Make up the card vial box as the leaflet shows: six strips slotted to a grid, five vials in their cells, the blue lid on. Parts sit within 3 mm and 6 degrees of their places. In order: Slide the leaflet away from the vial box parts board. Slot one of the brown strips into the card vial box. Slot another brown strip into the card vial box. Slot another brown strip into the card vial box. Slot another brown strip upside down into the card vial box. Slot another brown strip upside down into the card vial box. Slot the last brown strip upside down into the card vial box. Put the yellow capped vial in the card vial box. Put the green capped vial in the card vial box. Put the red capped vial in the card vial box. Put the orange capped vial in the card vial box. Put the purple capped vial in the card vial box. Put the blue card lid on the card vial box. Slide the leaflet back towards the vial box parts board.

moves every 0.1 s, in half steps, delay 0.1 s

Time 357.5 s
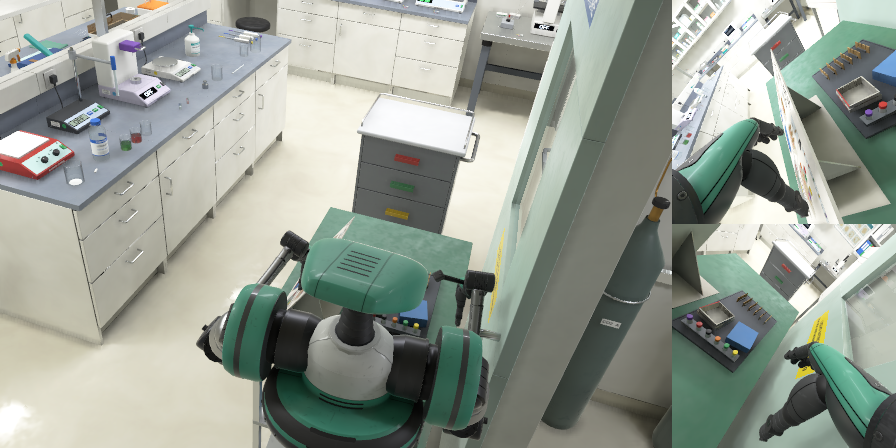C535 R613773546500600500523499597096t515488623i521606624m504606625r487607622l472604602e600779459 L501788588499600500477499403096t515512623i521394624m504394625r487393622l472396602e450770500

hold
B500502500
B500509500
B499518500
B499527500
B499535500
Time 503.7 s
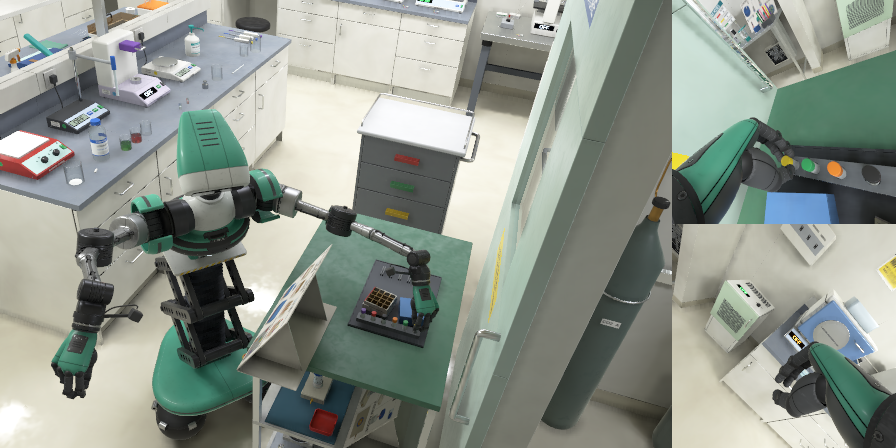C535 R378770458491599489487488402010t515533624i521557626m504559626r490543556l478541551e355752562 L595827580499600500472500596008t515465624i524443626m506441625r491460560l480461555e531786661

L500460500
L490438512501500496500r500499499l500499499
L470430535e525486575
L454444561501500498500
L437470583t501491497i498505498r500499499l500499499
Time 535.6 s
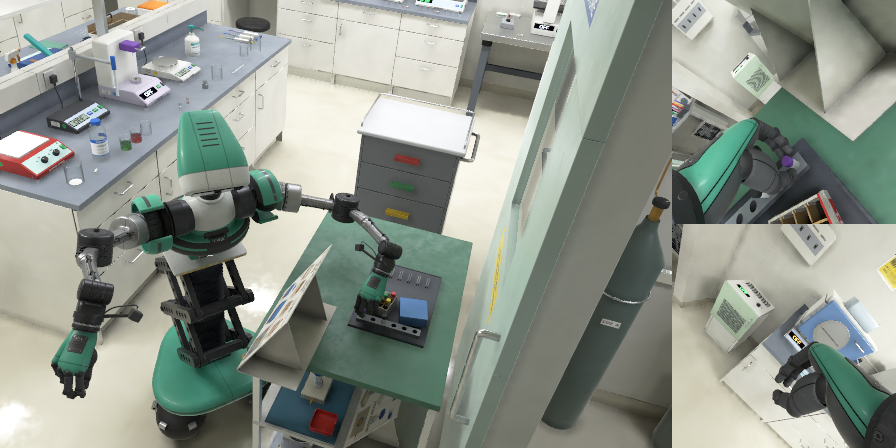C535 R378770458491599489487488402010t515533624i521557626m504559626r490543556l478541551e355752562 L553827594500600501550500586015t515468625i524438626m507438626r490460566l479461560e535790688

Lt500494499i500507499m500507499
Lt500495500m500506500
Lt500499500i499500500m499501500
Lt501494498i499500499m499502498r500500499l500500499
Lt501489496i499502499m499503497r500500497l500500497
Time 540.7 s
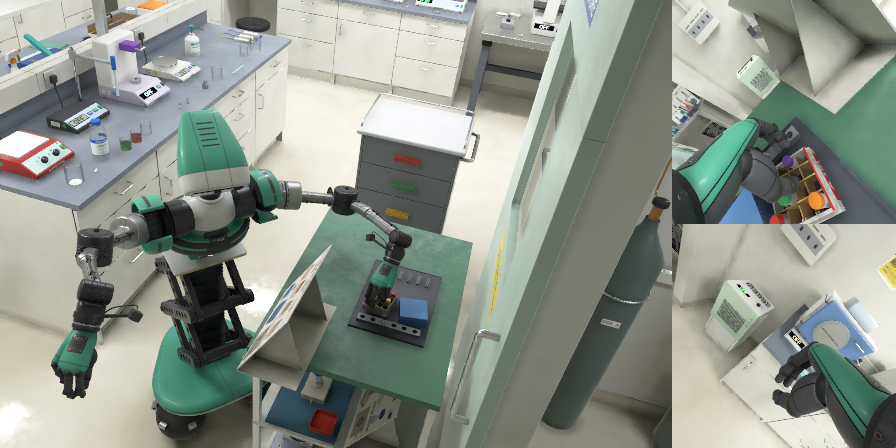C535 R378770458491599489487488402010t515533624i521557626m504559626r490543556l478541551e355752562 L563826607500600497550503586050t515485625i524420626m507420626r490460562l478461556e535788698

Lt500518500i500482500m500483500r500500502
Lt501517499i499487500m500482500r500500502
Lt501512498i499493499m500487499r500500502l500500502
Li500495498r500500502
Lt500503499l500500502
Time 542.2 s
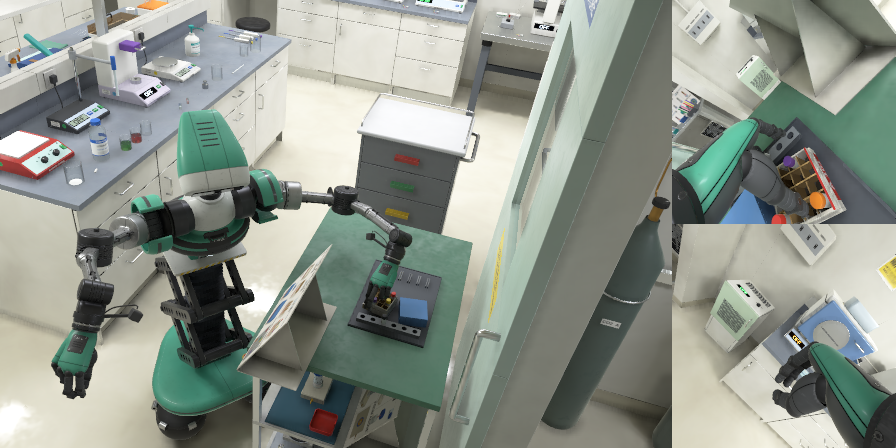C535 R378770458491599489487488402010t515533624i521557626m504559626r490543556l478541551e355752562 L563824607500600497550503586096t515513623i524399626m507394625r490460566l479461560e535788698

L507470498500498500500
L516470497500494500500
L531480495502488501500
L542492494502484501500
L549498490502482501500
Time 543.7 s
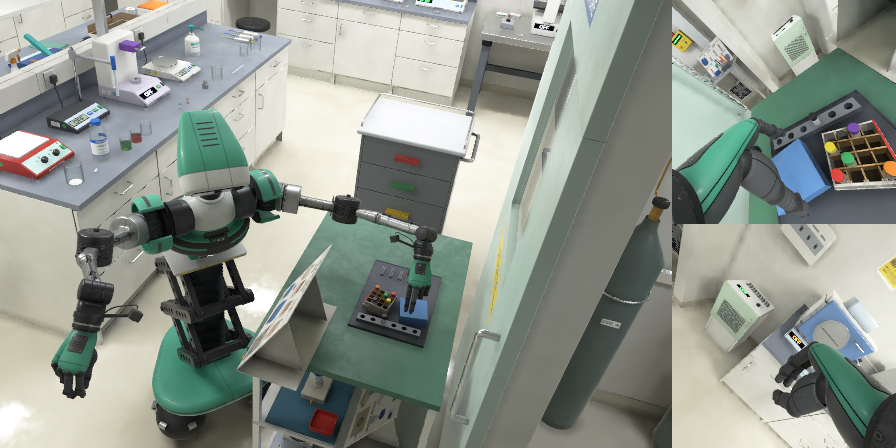C535 R378770458491599489487488402010t515533624i521557626m504559626r490543556l478541551e355752562 L593820602499600501515499599096t515513623i524399626m507394625r490460566l479461560e535783674

L518516497500494500500
L511516499
L504512499
L502508501501498498500
hold
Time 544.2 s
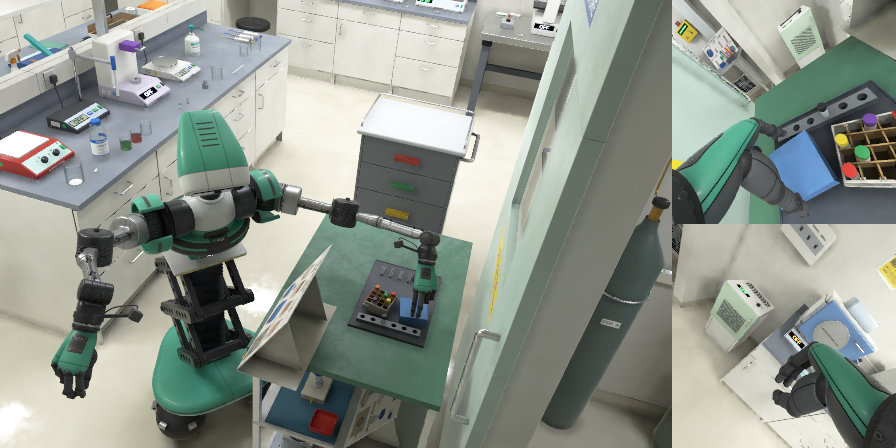C535 R378770458491599489487488402010t515533624i521557626m504559626r490543556l478541551e355752562 L596824602499600501511499599096t515513623i524399626m507394625r490460566l479461560e534784671

hold
hold
hold
hold
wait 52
L497512501500502500500
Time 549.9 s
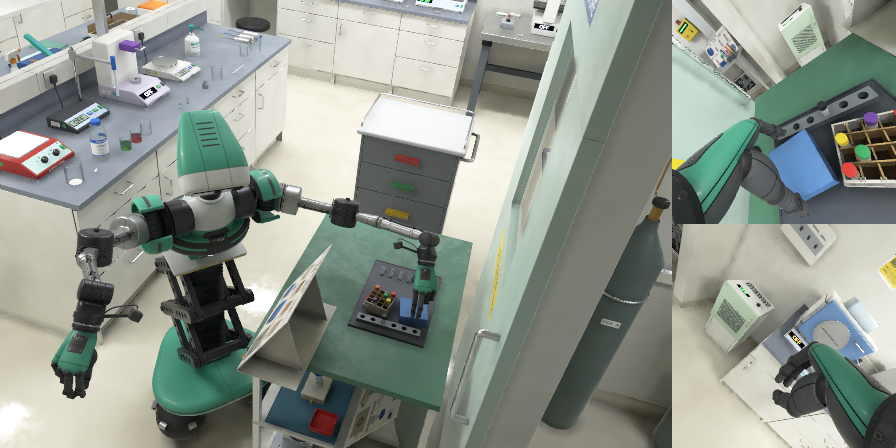C535 R378770458491599489487488402010t515533624i521557626m504559626r490543556l478541551e355752562 L596824602500600501510499599096t515513623i524397625m507394625r490460566l479461560e534784671

L497528501
L497534501
L499530502
L499518502498500499500
Li500497499
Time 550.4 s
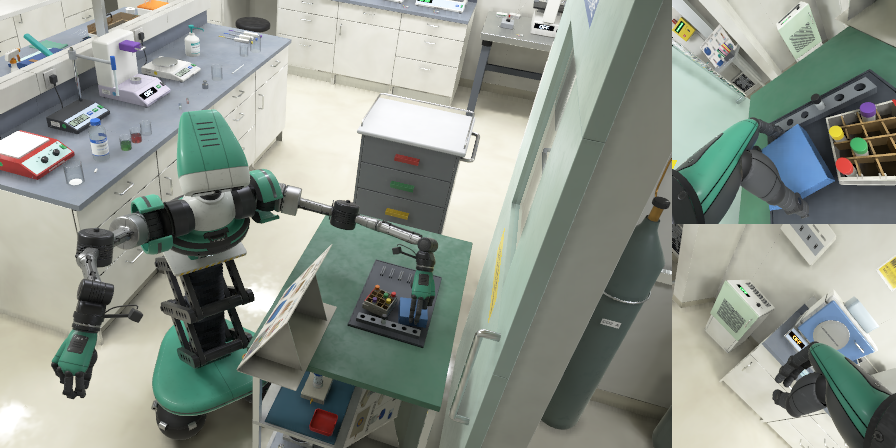C535 R378770458491599489487488402010t515533624i521557626m504559626r490543556l478541551e355752562 L596831602500600501511499599096t515513623i524397625m507394625r490460566l479461560e534787673

hold
hold
Lt500497501i500501500m500501500
Lt500490501i500505501m500506500
Li500506501
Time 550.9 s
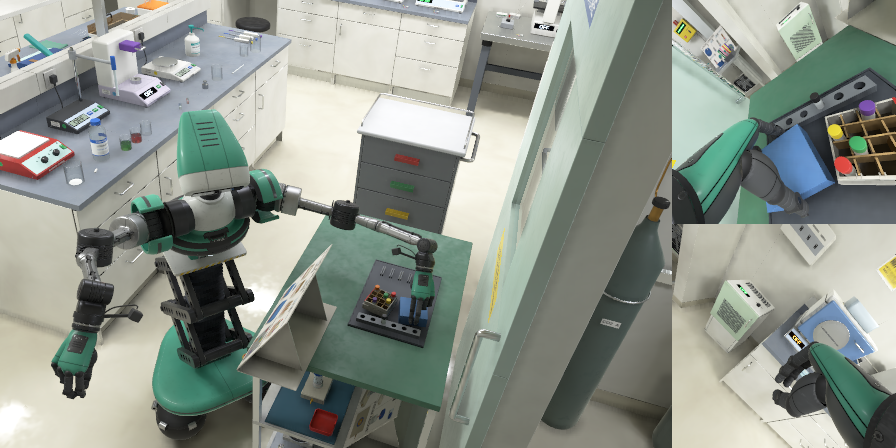C535 R378770458491599489487488402010t515533624i521557626m504559626r490543556l478541551e355752562 L596831602500600500511500599096t515510624i523398626m507395625r490460566l479461560e534788673

Lt500497501i500498500m500506501
Lm500506500
hold
Lm499500500
Lt500491502i500501500m500501500l500500499
Lt500485502i500504501m500505500r500500497l500500497
Lt500482503i500506502m500508501l501500497
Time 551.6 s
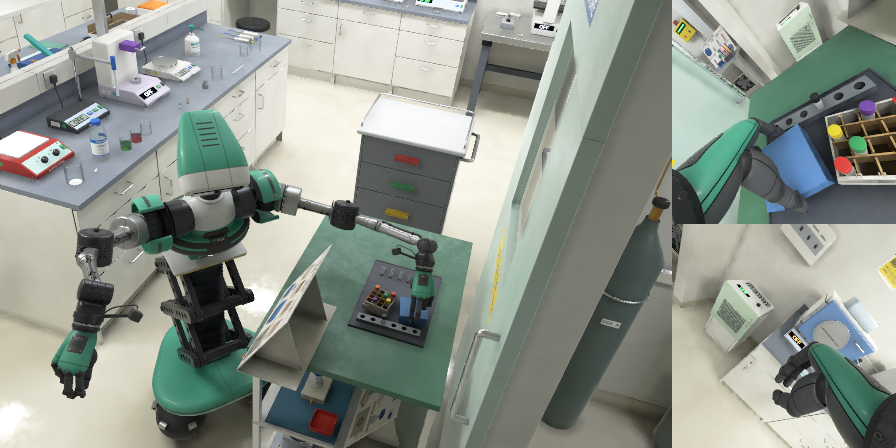C535 R378770458491599489487488402010t515533624i521557626m504559626r490543556l478541551e355752562 L596831602500600500511500599094t515508624i523398626m506401625r490460566l478461559e534788673

Lr500500497
Lm500508500r500500497l501499497
hold
Lt500485502r500500497
Lr500500497l500500498
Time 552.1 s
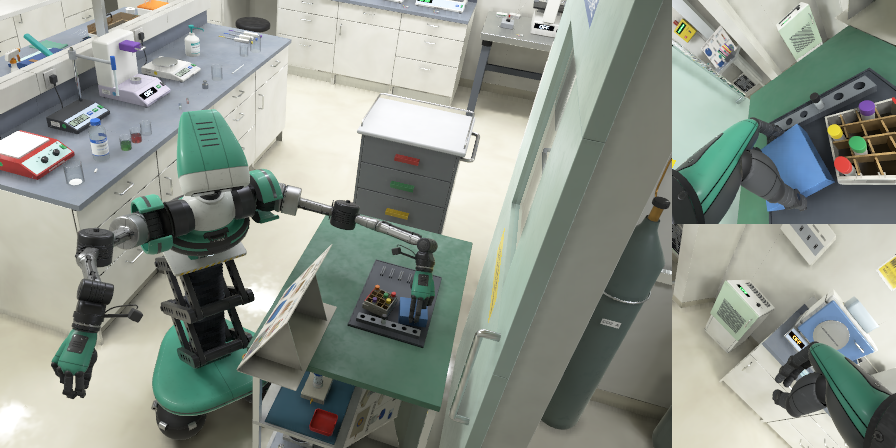C535 R378770458491599489487488402010t515533624i521557626m504559626r490543556l478541551e355752562 L596831602500600500511500599091t515506624i524399626m507402625r490460560l479460554e534788673

hold
L500484500r500499498l500499498e501486498
L500460500e501476496
L495432503500502500500e502470501
L486416506500506500500t500486502r499499499l500499499e502468507
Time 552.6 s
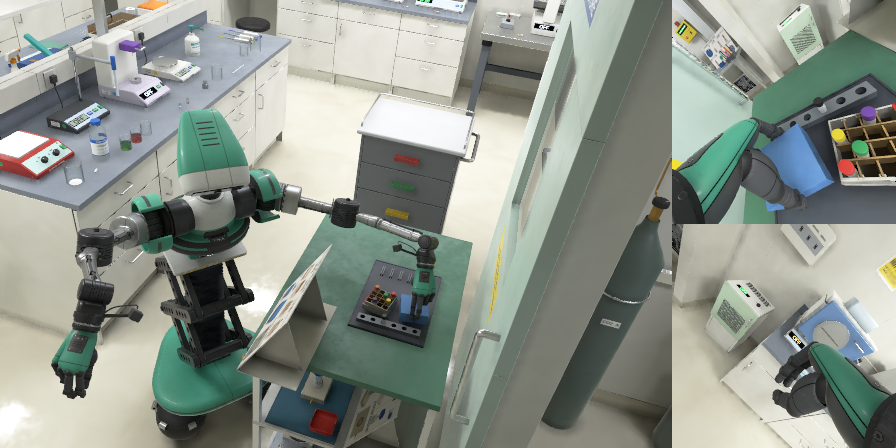C535 R378770458491599489487488402010t515533624i521557626m504559626r490543556l478541551e355752563 L596825602500600500511500599091t515506624i524398626m507401625r490459558l479459552e534785673

L460428515500518500500
L425464531500532500500
L403494541502540501500r500499499
L403500541501540503500
L417504533499536502500
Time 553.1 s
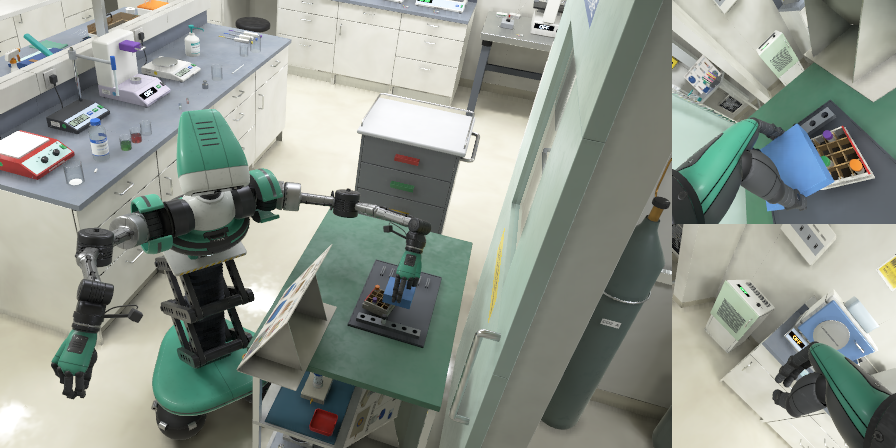C535 R378770459491599489487488402010t515533624i521557626m504559626r490543556l478541551e355752562 L578814609501600501537499593091t515506624i524398626m507401625r490458556l478458551e536784690

L438510523499526502500
L462510513501516503500
L484506505
L495502503499502502500
hold
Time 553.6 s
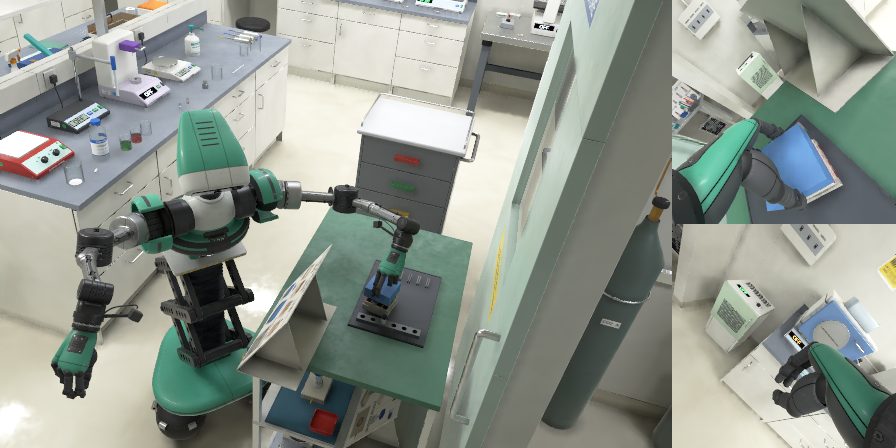C535 R378770458491599489487488402010t515533624i521557626m504559626r490543556l478541551e355752562 L569816612500600501549499587091t515506624i524398626m507401625r490458556l478458551e535785696

hold
L502502501499500502500
L502506501
L502514501499500502500
L499518502
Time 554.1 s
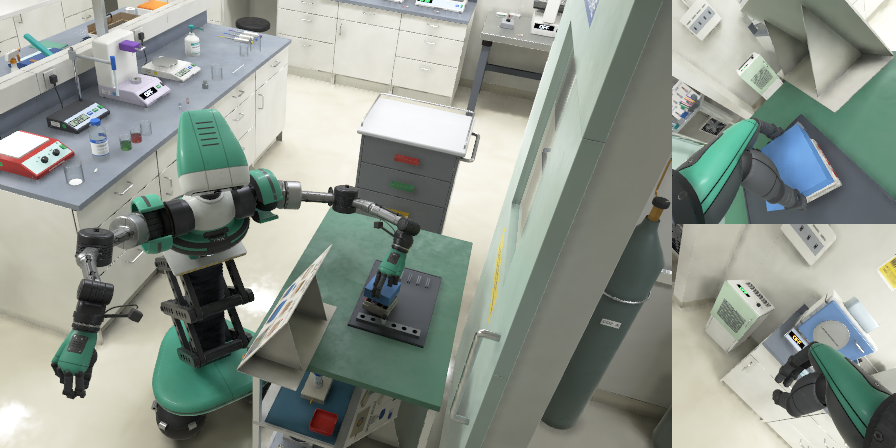C535 R378770458491599489487488402010t515533624i521557626m504559626r490543556l478541551e355752562 L569817612499600500549501587091t515506624i524398626m507401625r490458556l478458551e535786696

L497516510490500499500
L495512515481500494500
L498508514485500495500
L498506506
L501506498
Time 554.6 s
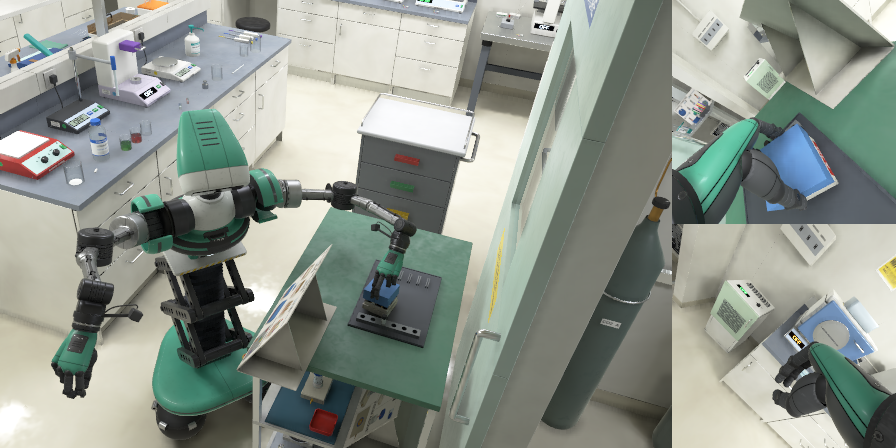C535 R378770459491599489487488402010t515533624i521557626m504559626r490543556l478541551e355752562 L568820614501600491549507587091t515506624i524398626m507401625r490458556l478458551e534786703

L501506496
L502504494
L502502492
L500504492504500501500
L500506494510500503500
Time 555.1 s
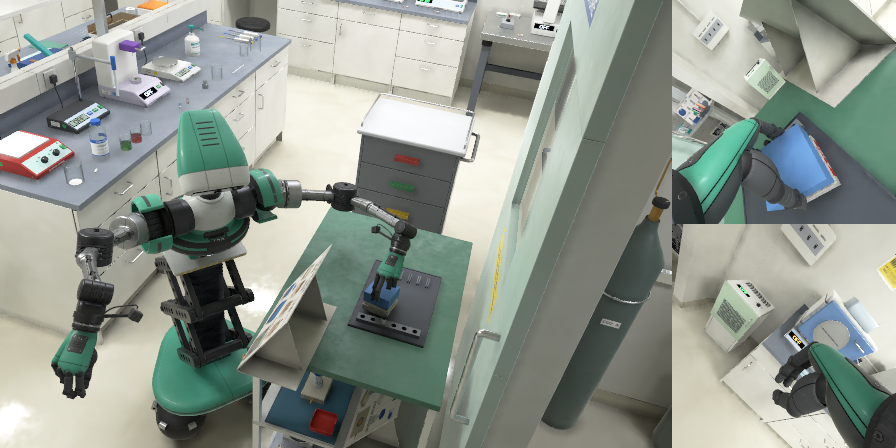C535 R378770458491599489487488402010t515533624i521557626m504559626r490543556l478541551e355752562 L569822613501600492549507587091t515506624i524399626m507402625r490458556l478458551e534787701

L502506494512500502500
L501506496510500501500
L500506500508500502500
L497506501
L499504502502500501500
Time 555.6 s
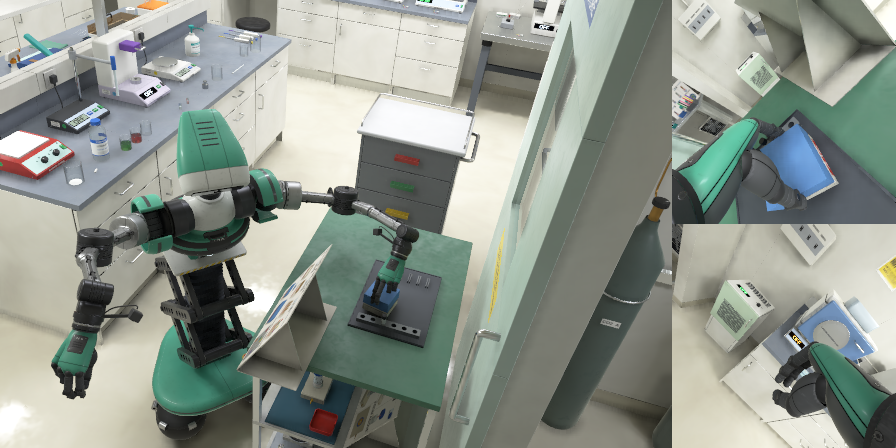C535 R378770458491599489487488402010t515533624i521557626m504559626r490543556l478541551e355752562 L569824612499600500549501587091t515506624i524399626m507401625r490458556l478458551e535788697

hold
hold
L500500500
L500502500
L500506500
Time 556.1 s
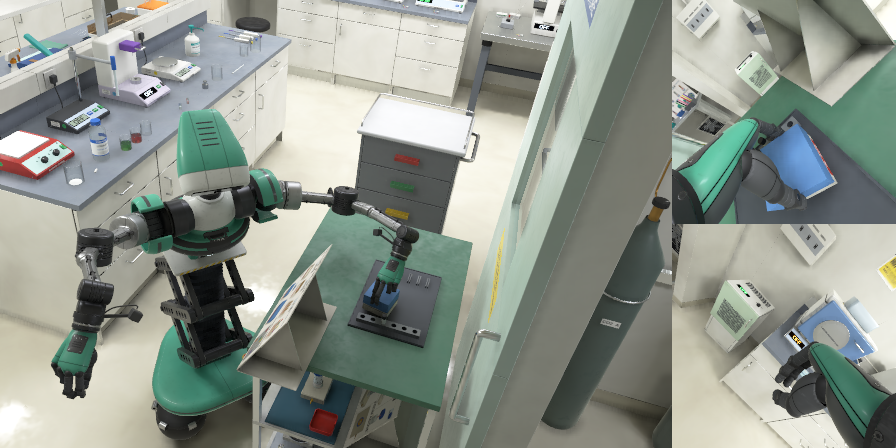C535 R378770458491599489487488402010t515533624i521557626m504559626r490543556l478541551e355752562 L569824612499600500549501587091t515506624i524399626m507401625r490458556l478458551e535788697

L500508500502500501500
L500510500
L500508500
L500510500502500501500e501496498
hold
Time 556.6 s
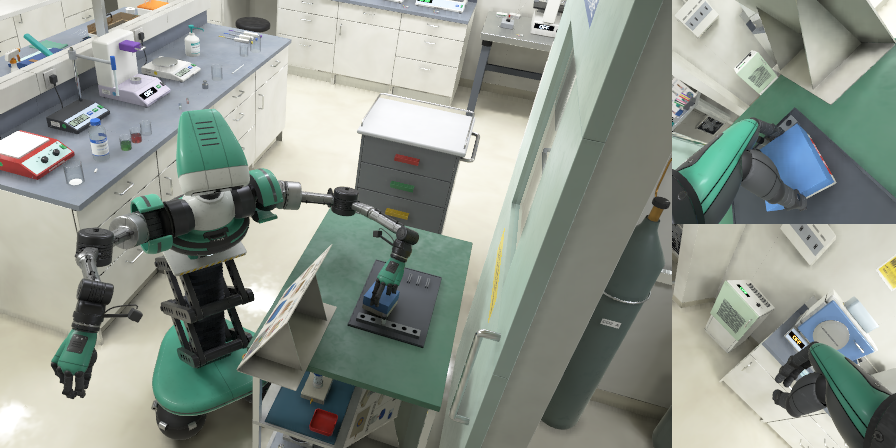C535 R378770458491599489487488402010t515533624i521557626m504559626r490543556l478541551e355752562 L569826612498600501549500587091t515506624i524398626m507402625r490458556l478458551e535788696

L500500500500500500500
hold
Lt500487502i499506502m500509501r500499499
hold
hold
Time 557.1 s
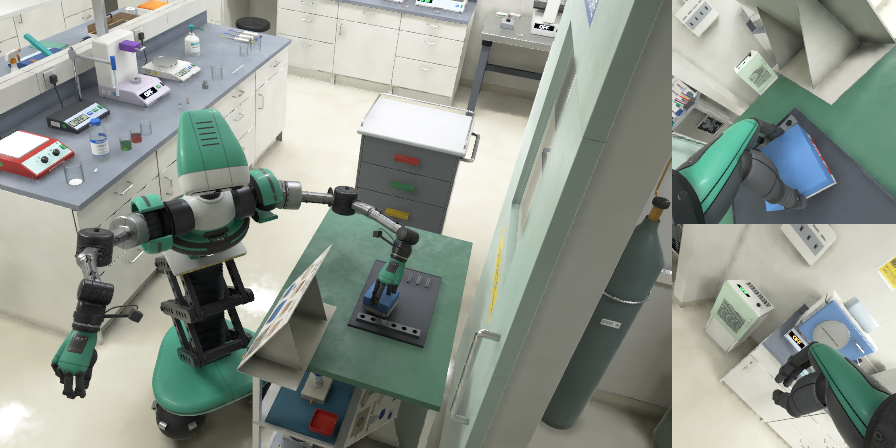C535 R378770458491599489487488402010t515533624i521557626m504559626r490543556l478541551e355752562 L569825612498600501549500587091t515506624i523399626m507402625r490457556l478458551e535788697

hold
Rt500499500i503504500m502503500r500497510l501498509 Lt500489502i500504501m500506500
Rt500494500i503510500m502508500 Lt500496501i500501500m500502500
Rt500493500i502510500m502508500 Lt500501500i500499500m500499500
Rr500500502l500500502 Li500499500m500499500
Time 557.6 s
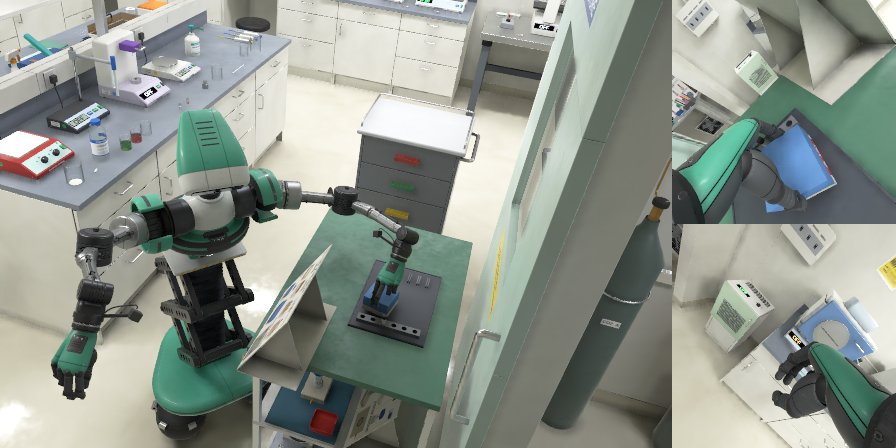C535 R378770458491599489487488402018t515530624i524563625m506564626r490540565l479539559e355752562 L569825612498600500549500587093t515508624i523399626m507402625r490457556l478458551e535788697

Lt500501500i500498499m500498500
Lt500501500i500499500m500497500
L500500500t500503499m500496500
hold
hold
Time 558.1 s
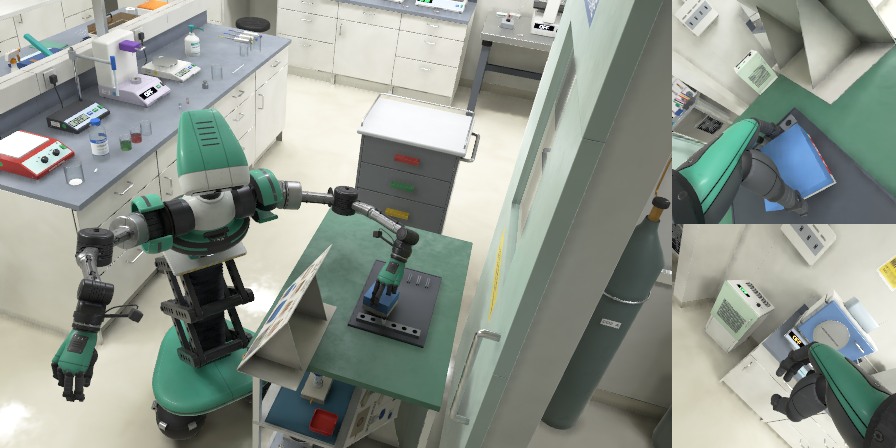C535 R378770458491599489487488402026t515526624i524567626m507567626r490540566l479539559e355752562 L569826612498600501549500587096t515512623i523397625m507397625r490457556l478458551e535788697

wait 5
R501498503
R520498517501494498500 L500496500
R542496532503486499500 L500490500
R566492550503478497500 L499486502i500499500m500498500r500501502l500501501
R585492564504472495500 L499486502i500498499m500497500r500502504l501502503
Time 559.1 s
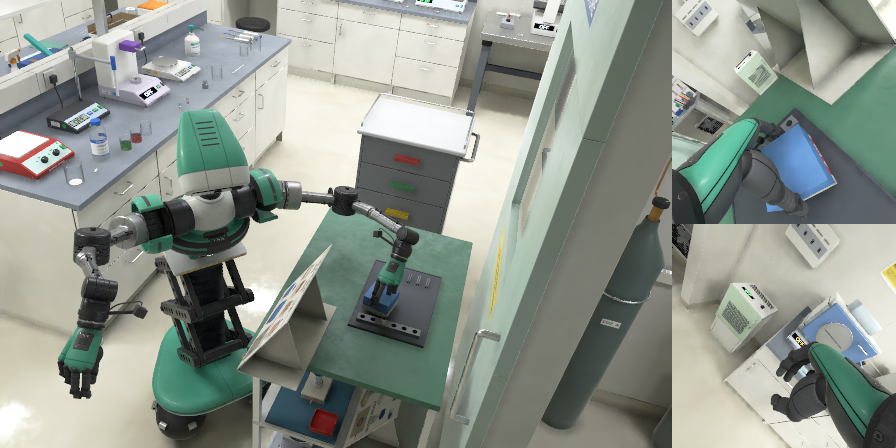C535 R382770461492599489492489401026t515526624i524567626m507567626r490540566l479539559e352752563 L569825612498600501549500587096t515512623i523397625m507397625r490457556l478458551e535787696

R596492574506468495500e477492512 L500484500l501502506
R602490576506466495500 L500482500i500498499r500501506l500500504
R604490576506466495500 L500480500l500501502
R605492579506466494500 L499480502r500501504l500500502
R605492579508464494500e512490502 L500476500i501495498r500500502
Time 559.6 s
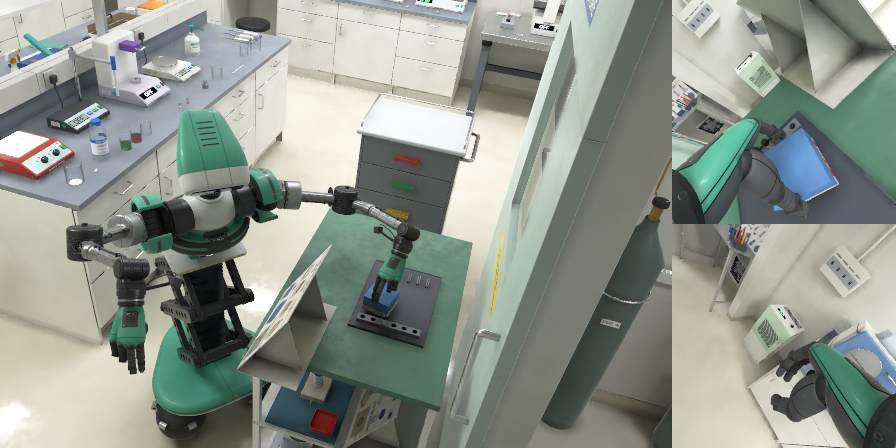C535 R410767482499600491522492403026t515526624i524567626m507567626r490540566l479539559e348751565 L569820612498600501549500587096t515512623i523399626m507394625r490459563l478460556e535786696

R605492579508464494500 L500474500r500500502l500500502
R605490579506466495500 L500474500r500500502
R606494577506466495500 L499474502l500500501
R606492577506466494500e539486497 L500474500l501500501
R606492577506466494500 L500474500
